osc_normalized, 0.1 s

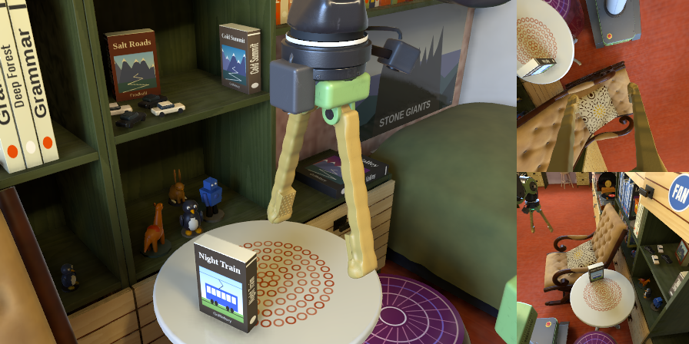R 497 -212 1034, 0 0 -100, 0 100 0, 96. Camera 776 71 1300, -53 -72 -45, -80 60 -1

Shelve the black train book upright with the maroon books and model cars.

[0.002, -0.001, -0.059, 0.000, 0.000, 0.000, -1.00]
